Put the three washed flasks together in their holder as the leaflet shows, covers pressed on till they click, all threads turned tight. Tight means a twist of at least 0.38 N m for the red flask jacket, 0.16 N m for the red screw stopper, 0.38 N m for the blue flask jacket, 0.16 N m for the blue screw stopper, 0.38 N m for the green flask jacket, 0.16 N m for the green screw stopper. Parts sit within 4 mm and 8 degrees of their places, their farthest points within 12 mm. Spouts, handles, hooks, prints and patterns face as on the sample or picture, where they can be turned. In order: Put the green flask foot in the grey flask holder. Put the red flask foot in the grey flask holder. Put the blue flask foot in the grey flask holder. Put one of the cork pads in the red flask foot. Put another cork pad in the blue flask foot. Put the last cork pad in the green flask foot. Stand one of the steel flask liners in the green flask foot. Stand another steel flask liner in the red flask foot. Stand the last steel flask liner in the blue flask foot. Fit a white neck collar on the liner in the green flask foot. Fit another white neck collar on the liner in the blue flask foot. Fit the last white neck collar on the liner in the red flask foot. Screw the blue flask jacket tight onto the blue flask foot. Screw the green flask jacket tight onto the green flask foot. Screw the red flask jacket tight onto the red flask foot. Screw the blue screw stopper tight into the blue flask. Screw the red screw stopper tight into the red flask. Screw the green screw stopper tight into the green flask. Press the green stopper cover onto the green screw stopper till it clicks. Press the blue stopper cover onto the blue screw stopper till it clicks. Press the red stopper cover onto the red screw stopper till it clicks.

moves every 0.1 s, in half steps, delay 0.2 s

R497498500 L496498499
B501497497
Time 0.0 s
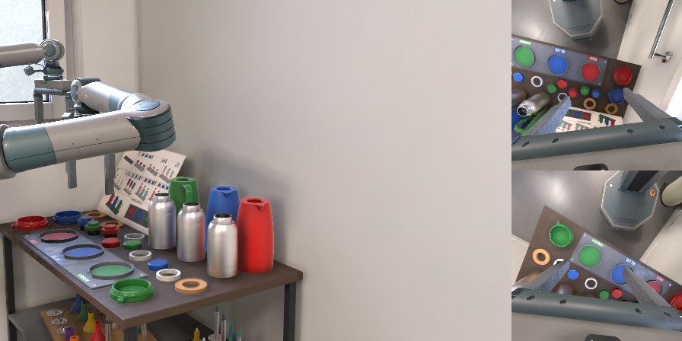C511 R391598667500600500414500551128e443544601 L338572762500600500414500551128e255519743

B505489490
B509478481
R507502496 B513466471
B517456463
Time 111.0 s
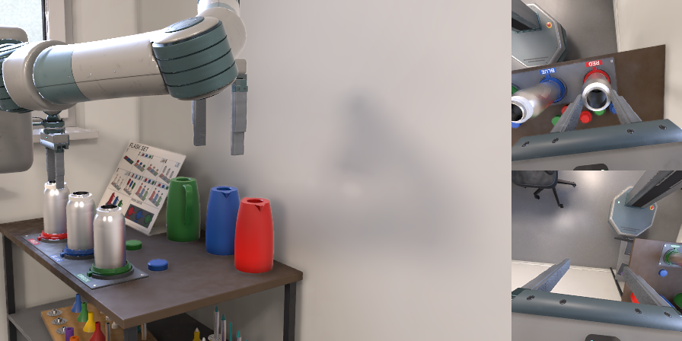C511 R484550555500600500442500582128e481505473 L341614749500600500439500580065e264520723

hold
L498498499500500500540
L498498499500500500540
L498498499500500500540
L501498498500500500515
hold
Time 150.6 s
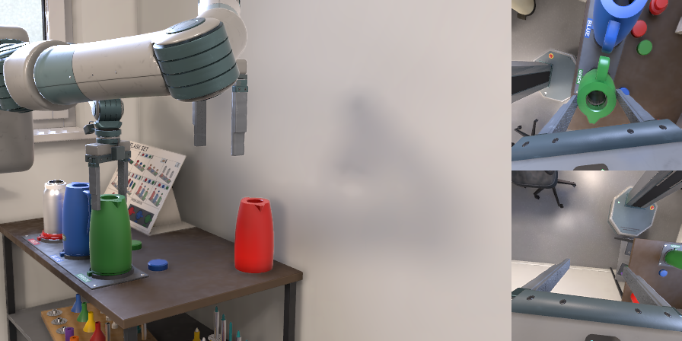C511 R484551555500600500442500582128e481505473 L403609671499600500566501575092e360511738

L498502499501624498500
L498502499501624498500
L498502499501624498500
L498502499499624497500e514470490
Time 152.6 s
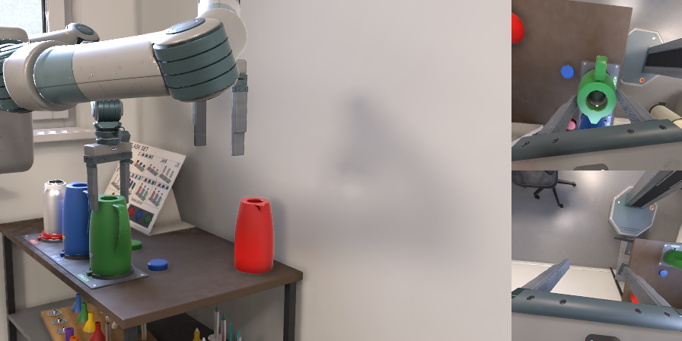C511 R484551554500600500442500582128e481505473 L403610671500600501437501422093e367499734

hold
hold
L497504501500510500517
hold
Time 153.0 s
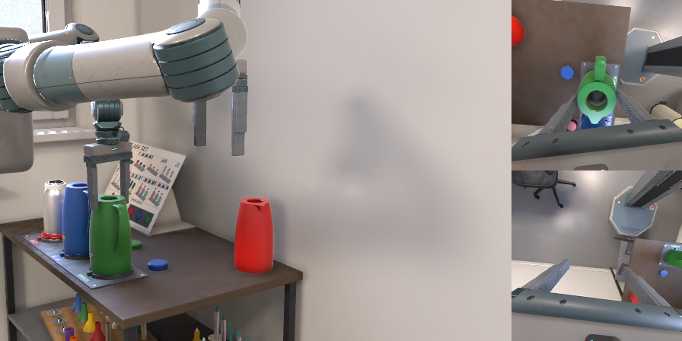C511 R484551554500600500442500582128e481505473 L403610671500600500437500422093e366499734

hold
hold
L496496499
L496480499
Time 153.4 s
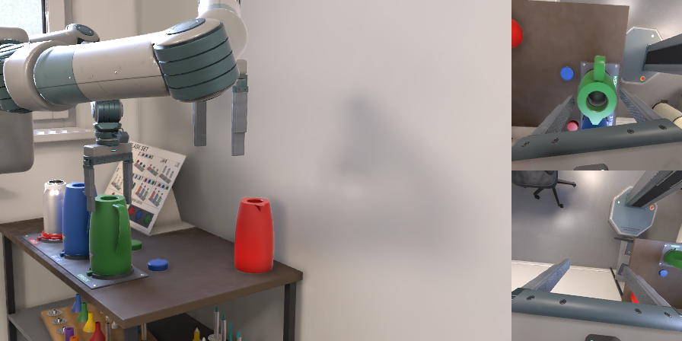C511 R485551555500600500442500582128e481505473 L403610671500600500434500425110e367499734

L498460499500496500500
L509442503500478500500
L525434507500454500500
L549444512500426500500e504462489
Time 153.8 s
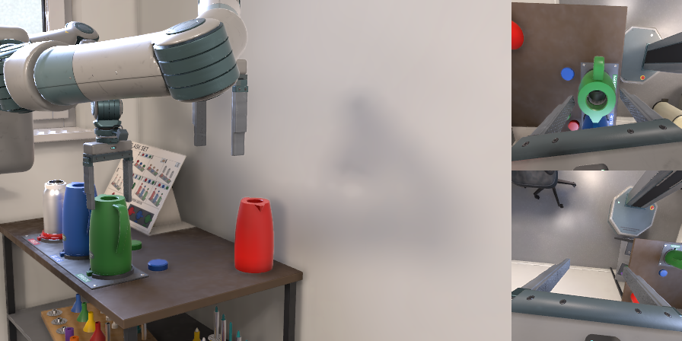C511 R484551555500600500442500582128e481505473 L403606671500600500435500424110e365495734

L569462515500404500500e520476486
L579480516500392500500e534488483
L581490517500388500500
L577494517500388500500
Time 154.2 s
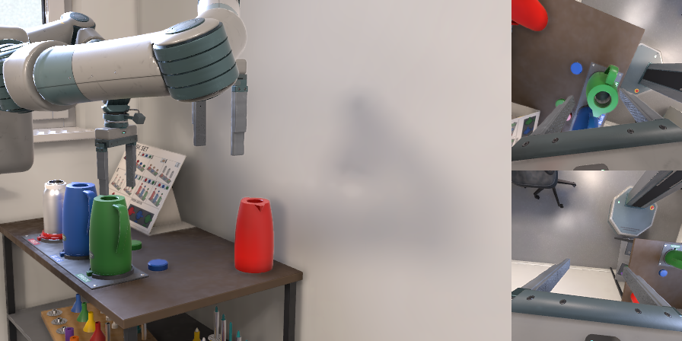C511 R484550554500600500442500582128e481505473 L412598673500600500475500403110e367490732

L573498516501388498500
L569500515501388498500e538504482
L567502514501386498500e538506482
L567502516501386498500e540500478
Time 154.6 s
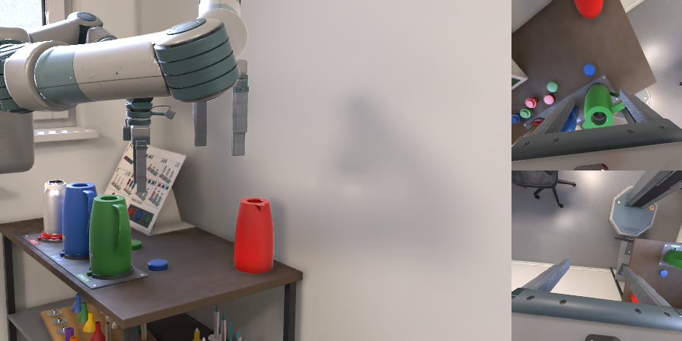C511 R485551555500600500442500582128e481505473 L426597676499600500542500409110e374491729

L565502515501386498500
L563502514501388498500
L563504514501388498500e541506476
L561504514500386500500e541504475
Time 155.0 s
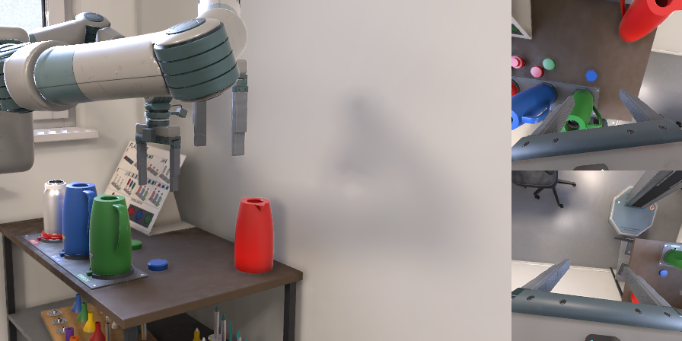C511 R485551554500600500442500582128e481505473 L438597678499600500590500457110e380491725

L561502514500386500500e539504476
L561502514500386500500e542506473
L561502514501388498500e543504471
L561504514503388499500e541504470
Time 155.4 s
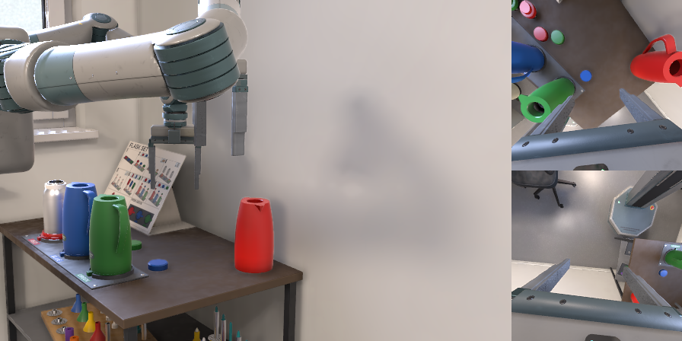C511 R485551554500600500442500582128e481505473 L450598681499600499597501524110e387491721

L561502514501388498500e541504468
L561502514501386498500
L563502514501386498500
L563502514500386500500e548514462
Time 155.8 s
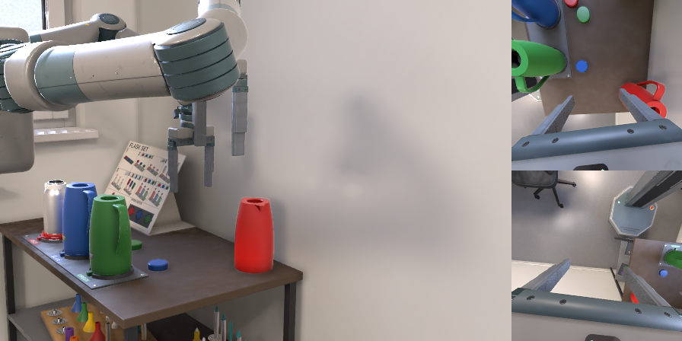C511 R485551554500600500442500582128e481505473 L461599683500600500560501580110e394492716

L565502515500386500500e545524465
L567502516501386498500e541534470
L567504514501388498500e545536465
L568504517501388498500e550532457
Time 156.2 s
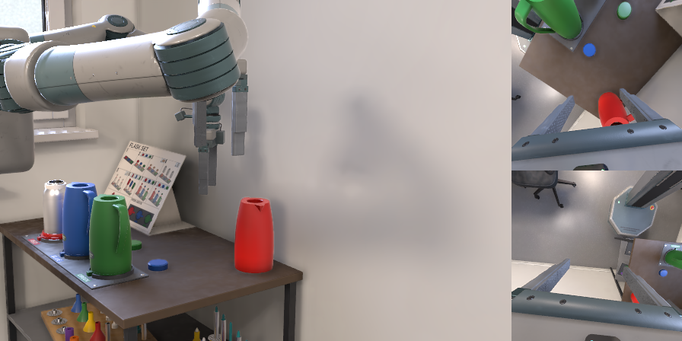C511 R485551555500600500442500582128e481505473 L473600686499600499494500600110e401495710

L571504515501388498500e553530449
L575506515501386498500e553546447
L579504516503388499500e555560441
L577508517501396498500e558564436
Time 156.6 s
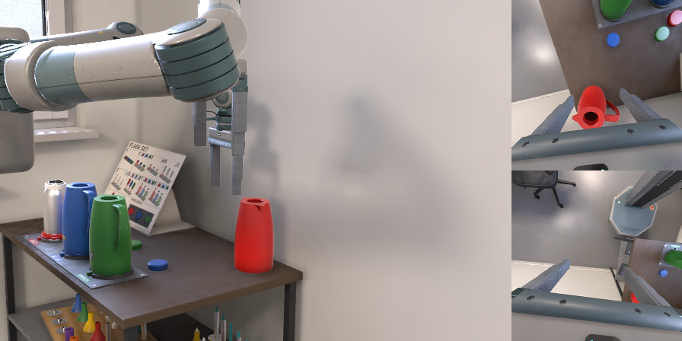C511 R485551555500600500442500582128e481505473 L485601688500600499432500574110e409500702

L570508517501408498500
L557510514501428498500
L540510508501448498500
L521506506501470498500
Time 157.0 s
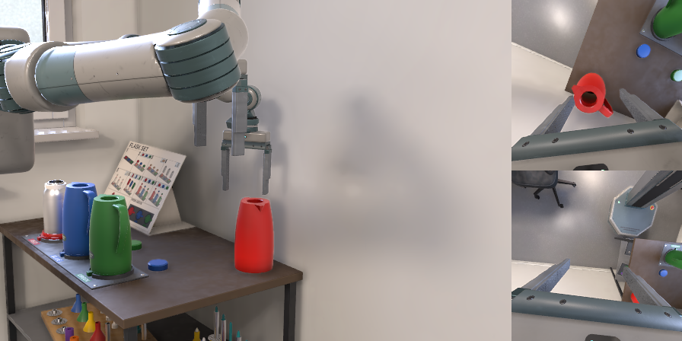C511 R485551555500600500442500582128e481505473 L499602691500600500402500521110e418510692

L508502503
hold
hold
hold
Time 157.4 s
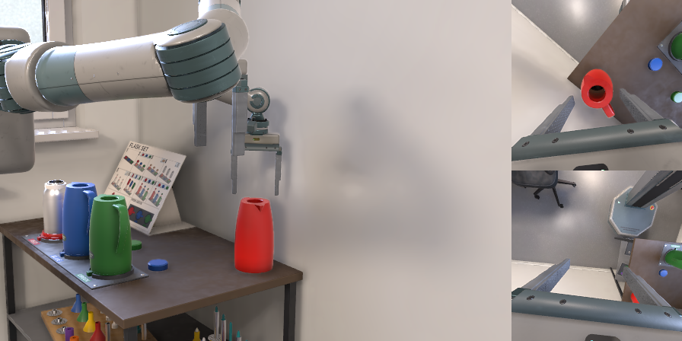C511 R485551554500600500442500582128e481505473 L504604692500600500400500503110e421514688

hold
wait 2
L493496502
hold
hold
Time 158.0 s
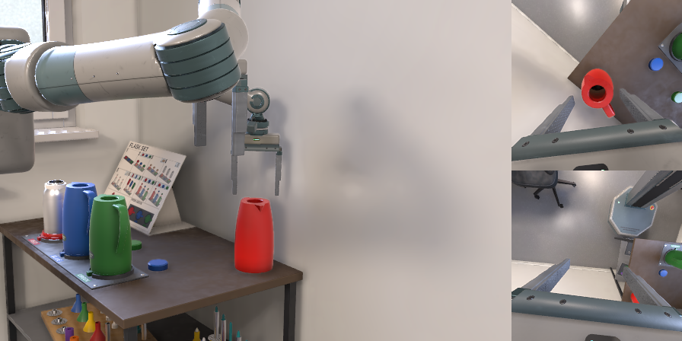C511 R485551554500600500442500582128e481505473 L504604692500600500400500503110e421514688

hold
hold
L496510501
L494524500
L494542500
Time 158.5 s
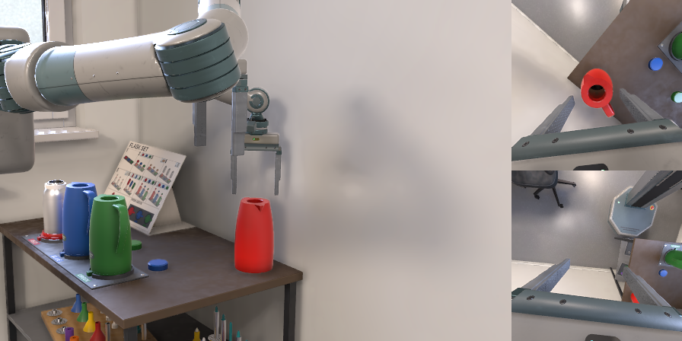C511 R485551555500600500442500582128e481505473 L503604692500600500400500503110e420514688

L496550501
L496548501
L496536501
L496520499
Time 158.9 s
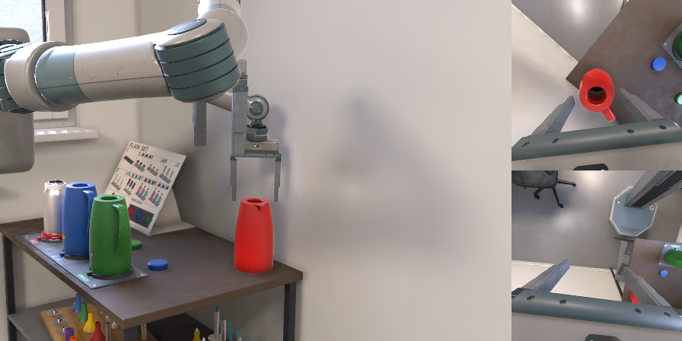C511 R485551555500600500442500582128e481505473 L503611692500600500400500503110e421520687

hold
hold
hold
L494498500500500500460
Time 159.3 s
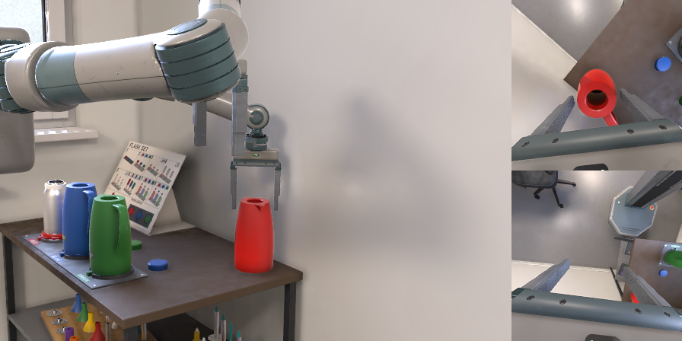C511 R485551555500600500442500582128e481505473 L503615692500600500400500503110e421522686

L494498500500500500460
L494496500500500500460
L496496501500500500490
L496494501500500500490
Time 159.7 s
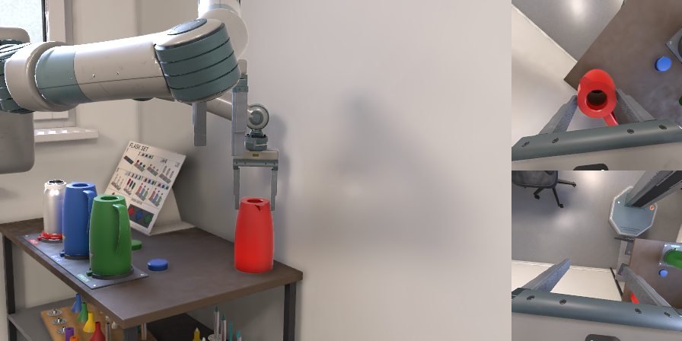C511 R485551555500600500442500582128e481505473 L503615692500600500400500503092e421522686

L496478501502498501490
L494458498e502470494
L496426499
L494402500500498500500
L496382501498496499500
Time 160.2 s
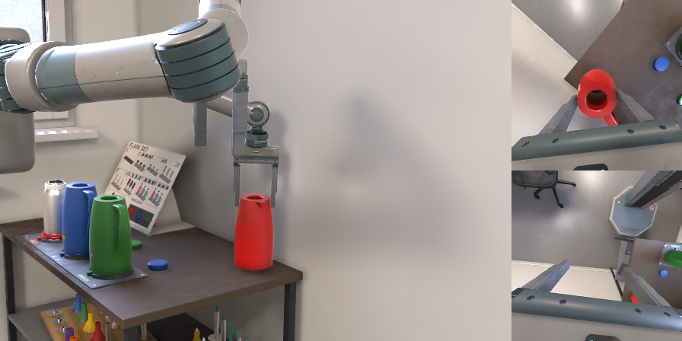C511 R485551555500600500442500582128e481505473 L503610692500600501400500502092e421517687

L494372500498494499500
L496366501e495428496
L494364500500496500500e495428490
L489362502500494500500e493428491
